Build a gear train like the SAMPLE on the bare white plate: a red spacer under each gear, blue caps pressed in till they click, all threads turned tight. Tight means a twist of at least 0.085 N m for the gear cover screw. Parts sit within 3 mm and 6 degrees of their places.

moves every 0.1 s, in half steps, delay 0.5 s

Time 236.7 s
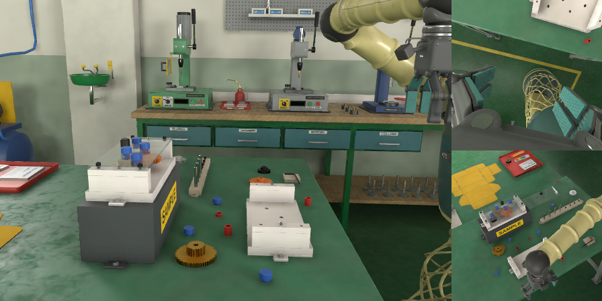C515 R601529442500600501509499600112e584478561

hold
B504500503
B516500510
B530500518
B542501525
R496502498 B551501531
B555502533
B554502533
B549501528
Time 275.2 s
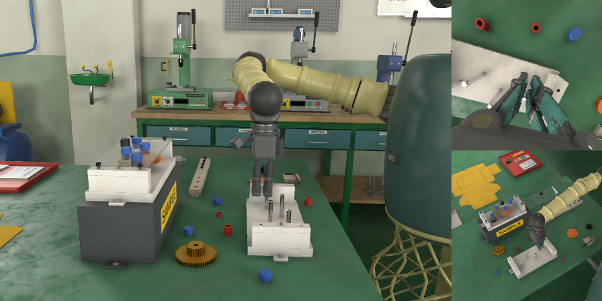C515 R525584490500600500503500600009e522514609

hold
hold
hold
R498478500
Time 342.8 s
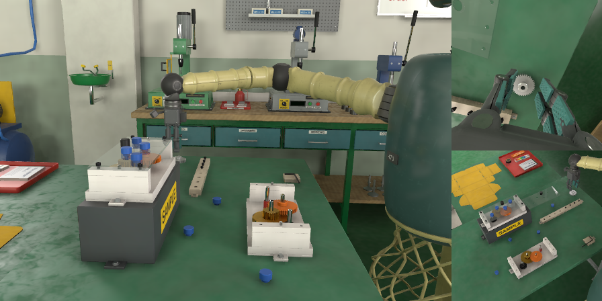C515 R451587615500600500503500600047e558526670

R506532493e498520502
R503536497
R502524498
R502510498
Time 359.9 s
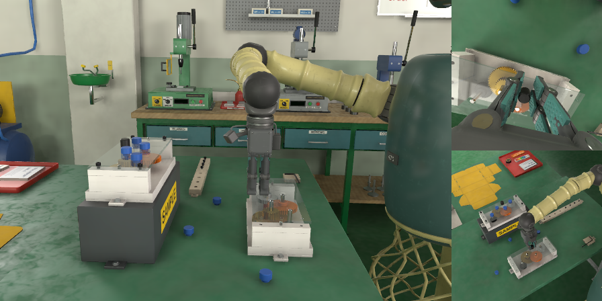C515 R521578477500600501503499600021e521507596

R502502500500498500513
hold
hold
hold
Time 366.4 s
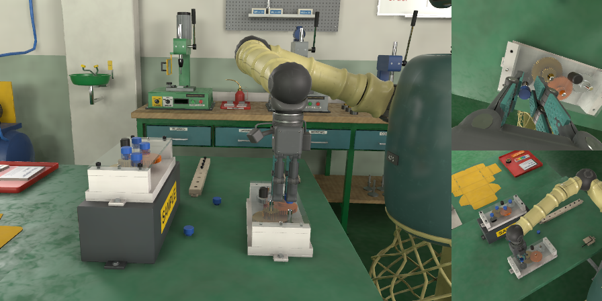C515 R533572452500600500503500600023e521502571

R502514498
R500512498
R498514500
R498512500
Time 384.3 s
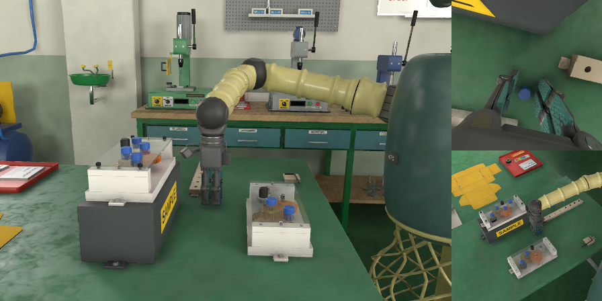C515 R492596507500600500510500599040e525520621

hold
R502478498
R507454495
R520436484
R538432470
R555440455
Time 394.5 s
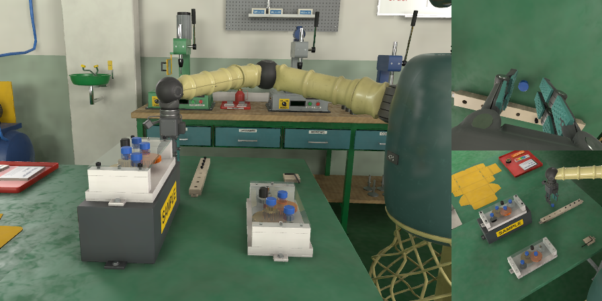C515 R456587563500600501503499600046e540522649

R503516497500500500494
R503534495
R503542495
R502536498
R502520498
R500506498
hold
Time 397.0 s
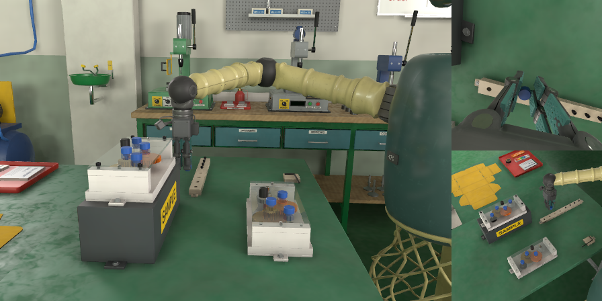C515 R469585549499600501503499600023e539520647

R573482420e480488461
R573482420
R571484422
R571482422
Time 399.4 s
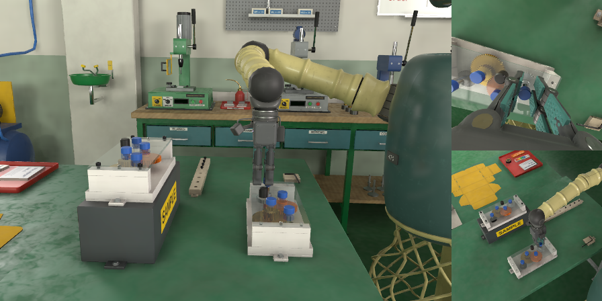C515 R525576490500600501503499600023e525505609

hold
hold
hold
hold
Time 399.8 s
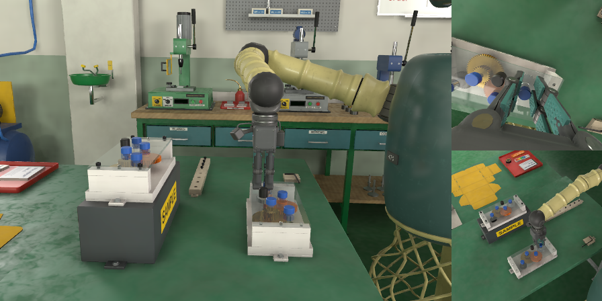C515 R525579490500600501503499600023e524507609

R502500500500500500511
hold
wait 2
R498490500
R500476500
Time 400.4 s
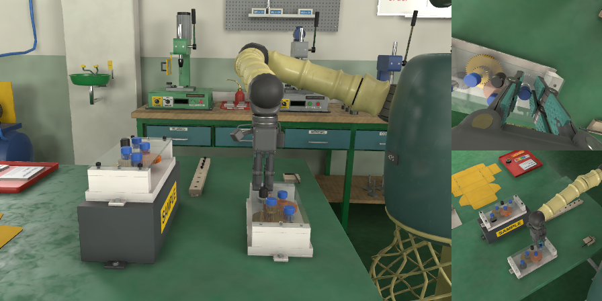C515 R525580490500600501503499600023e524507608

R500474498
R500486498
hold
R500500500
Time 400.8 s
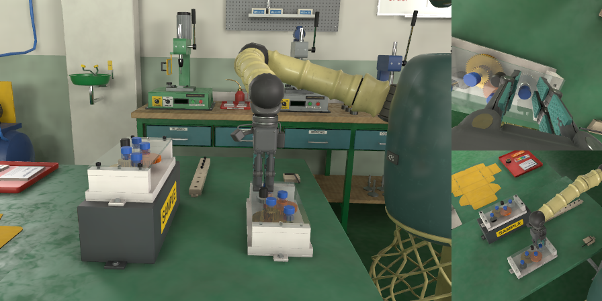C515 R525580490500600501503499600034e524507609

hold
hold
R500500500500500500474
hold
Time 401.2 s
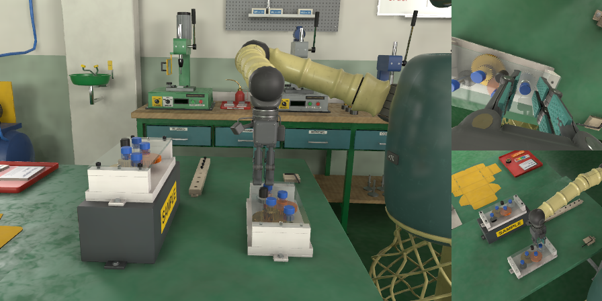C515 R525575490500600501503499600034e525505609

hold
hold
hold
R500508500
R502516500
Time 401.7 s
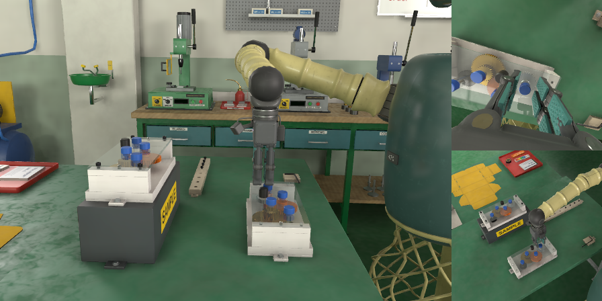C515 R525575490500600501503499600034e525505609

R502520498
R500520498
hold
hold
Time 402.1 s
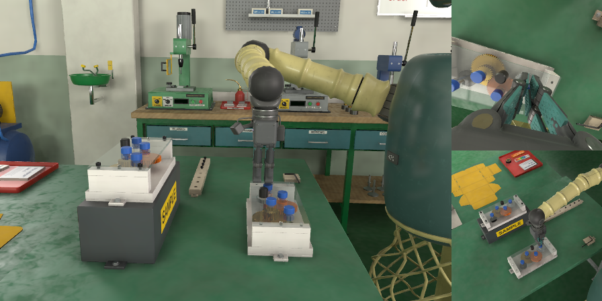C515 R525575490500600501503499600006e525505609

R500510498
R500502498
R500492500
R500486500
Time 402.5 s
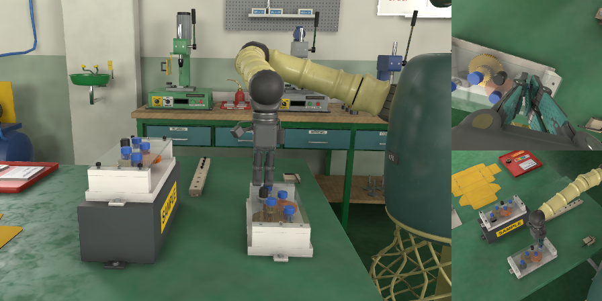C515 R525577490500600501503499600006e524506609

R502486500
hold
hold
hold
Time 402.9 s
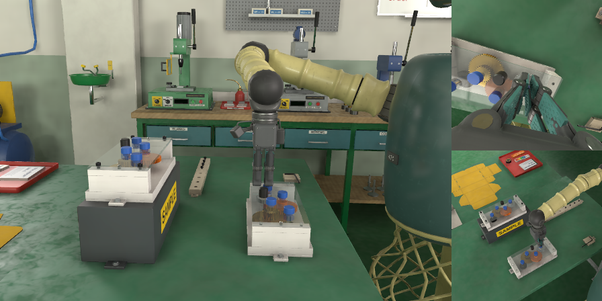C515 R525577490500600501503499600006e524506609

hold
R508490492
R518484482e497496485
R534488467
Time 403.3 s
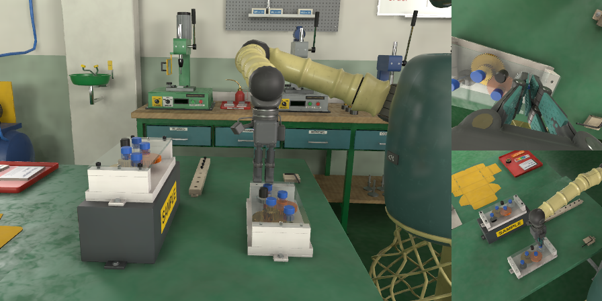C515 R525575490500600501503499600006e525504609

R549496454
R552498450
R549500454
R534512469
R518522484
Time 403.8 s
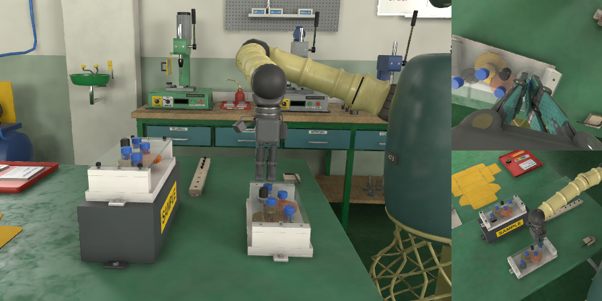C515 R527573488500600501503499600006e525504607

R508526494
R502524498
R500522500
R500528500
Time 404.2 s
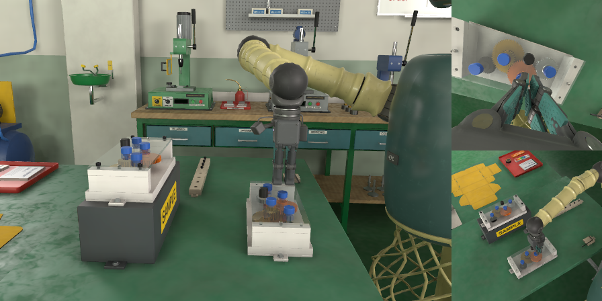C515 R539573477500600501503499600006e523501594

R500530500
hold
hold
R500514500
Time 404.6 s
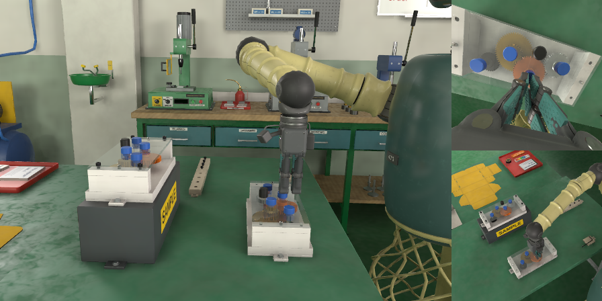C515 R540577476500600501503499600006e522502593

R498498498
R494488488
R492480474
R486484452
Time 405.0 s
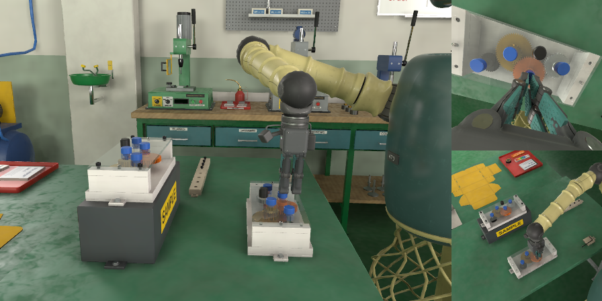C515 R540577476498600501503500600006e522502593

R482496434e489510438
R479502428e490512434
R479502430
R484500443
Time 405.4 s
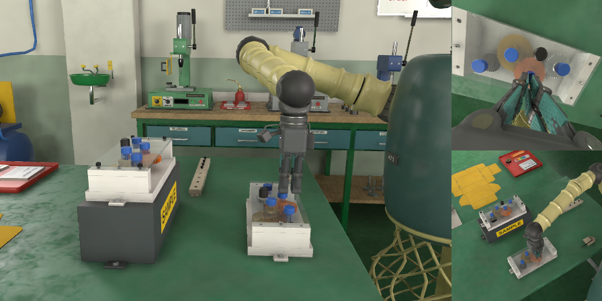C515 R540576475500600501503499600006e522502592

R489500457
R493502476
hold
hold
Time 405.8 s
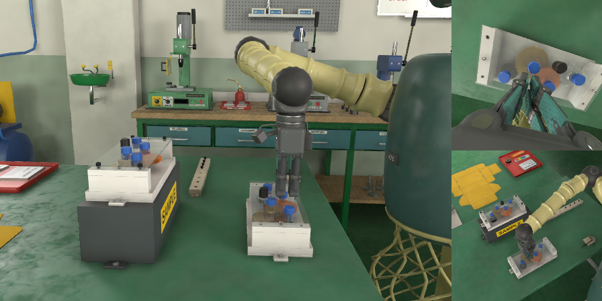C515 R536575462500600501503499600006e521502580

hold
R502500500498500500530
hold
R500500500500500500500
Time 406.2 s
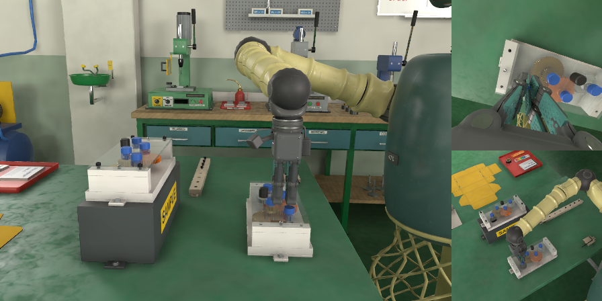C515 R533575452500600501503499600006e520503570

hold
hold
R500508500
R500516502
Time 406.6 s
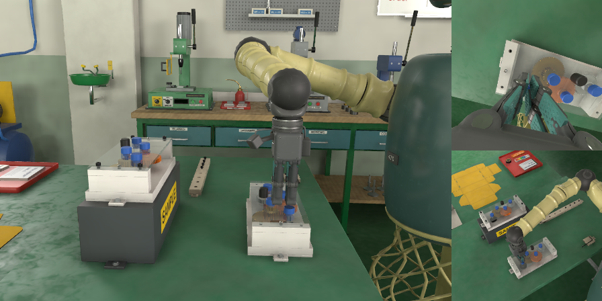C515 R533575452500600500503500600018e520503571

R500520500
R500518500
R502512500
hold
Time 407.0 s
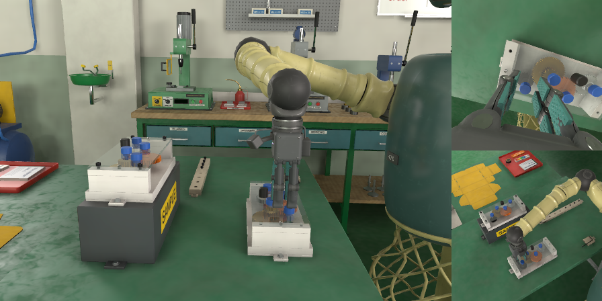C515 R533575452500600500503500600036e520503571

hold
R500500500500500500478
hold
hold
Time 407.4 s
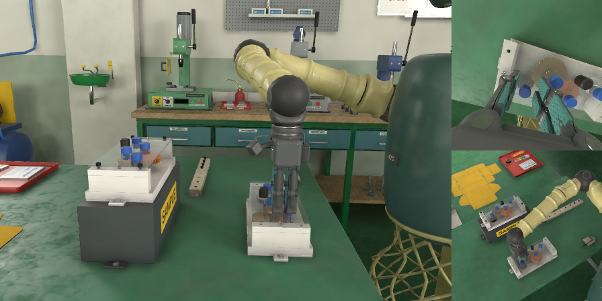C515 R533579452500600500503500600036e520505570

hold
hold
hold
hold
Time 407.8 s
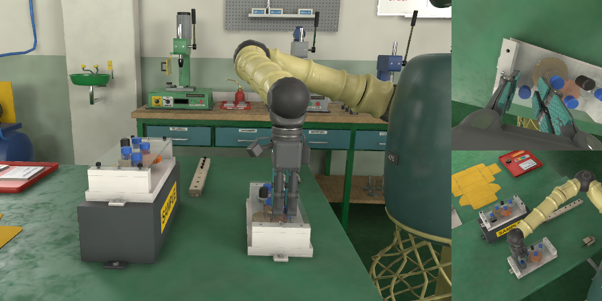C515 R533579452500600500503500600030e520505570

hold
R500500502
hold
hold
hold
R500496502
R500494502
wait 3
R500504502
R500510502
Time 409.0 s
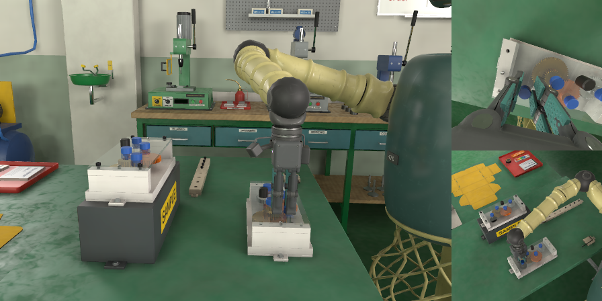C515 R533579452500600500503500600023e520505571

R500514502
R500518502
hold
hold
hold
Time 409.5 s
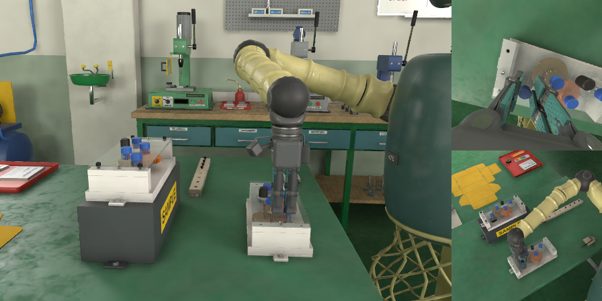C515 R533579452500600500503500600023e520505571

R500506502
R500498502502498500511
hold
hold
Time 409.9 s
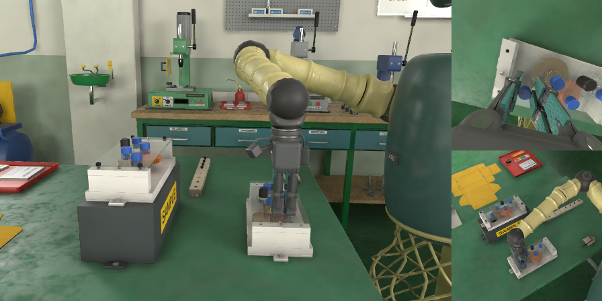C515 R533580452501600500504500600024e519506571

R502498500
hold
hold
hold
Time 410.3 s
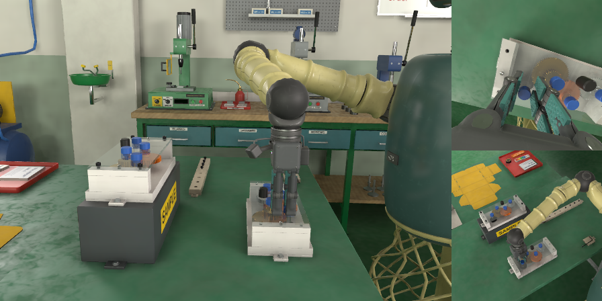C515 R533580452501600500503500600033e520506571

R500480502
R496458509500502500496
R487450532500512502500
R477456556500522500500
R466476578500528500500
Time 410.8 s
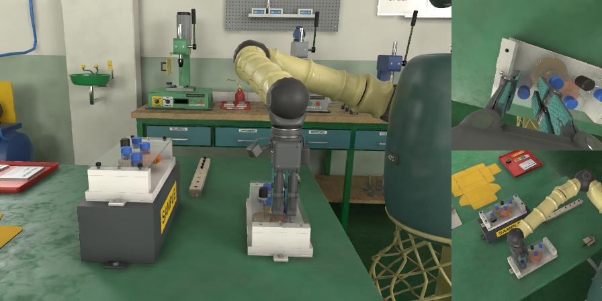C515 R533579453501600501503499600034e520506571

R461498590500532500500
R462510594500534498500
R462512594500534498500e512510591
R460512594502532500500e515512589
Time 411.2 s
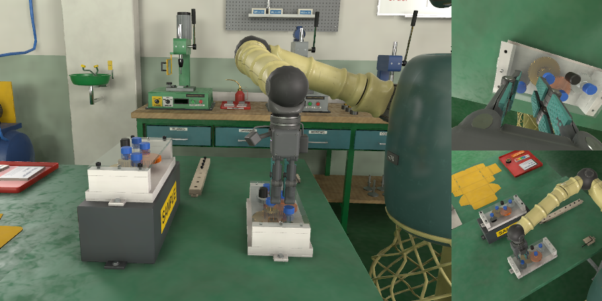C515 R532572456500600501507499600031e521501575

R462512594502532500500
R463512592502534500500
R463512592502534500500
R460512594502532500500
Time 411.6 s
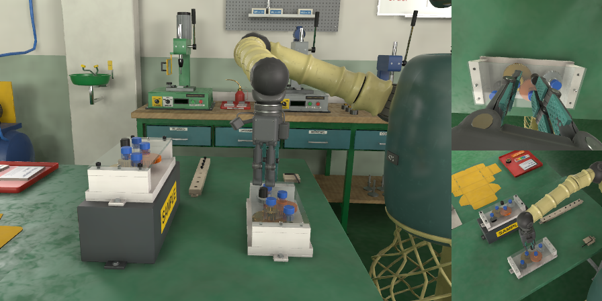C515 R524570475500600500530500595030e523499594

R460510594500532500500
R462510594500534500500
R463512592502534500500e534516575
R463512592502532500500e534520569
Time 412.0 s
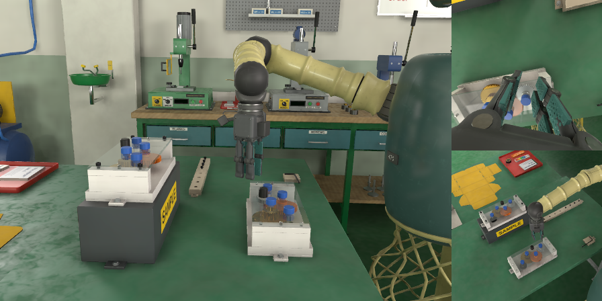C515 R515573496500600500553500585030e528501614

R460512594502532500500
R462510594502534500500
R463512592502534500500
R461512592500532500500
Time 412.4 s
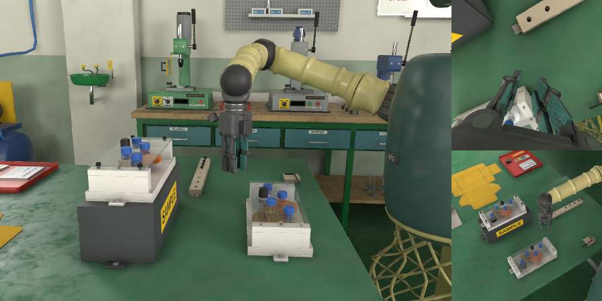C515 R506576517500600500573500568030e535503633

R460512594500532500500
R462512594502534500500e536522549
R463512592502534500500
R463512590502534500500
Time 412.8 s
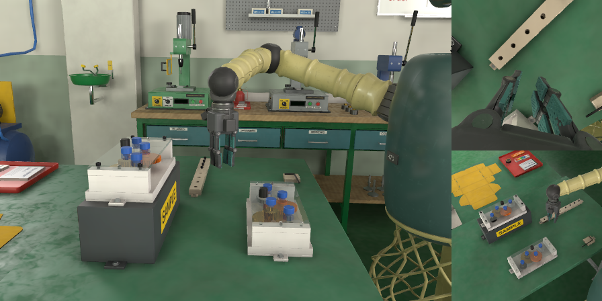C515 R498578537500600500588500547030e543507648

R467512585502534500500
R475516566502524500500
R482518545502512500500
R491510521502506500500
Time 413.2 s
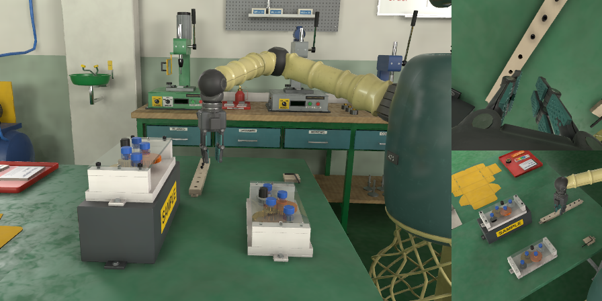C515 R489581558500600500597500523030e552511660

hold
hold
R500500498
R500502498500498500492
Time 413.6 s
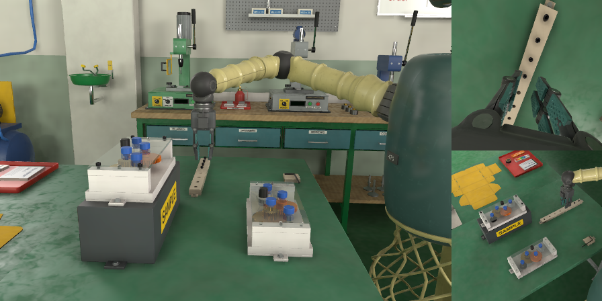C515 R482584577501600500600499500030e558514668

R500514498
R503526497
R503532497
R502530498
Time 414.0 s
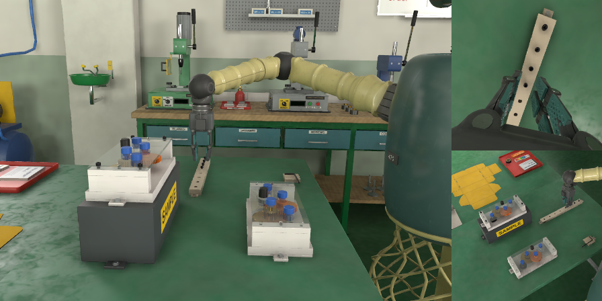C515 R480586579500600501600500497030e559514668

R500518500
hold
hold
R502498498500500500478
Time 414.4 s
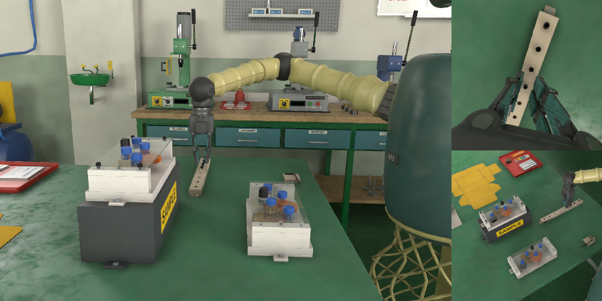C515 R481589579501600501600499498022e559515668

hold
hold
hold
hold
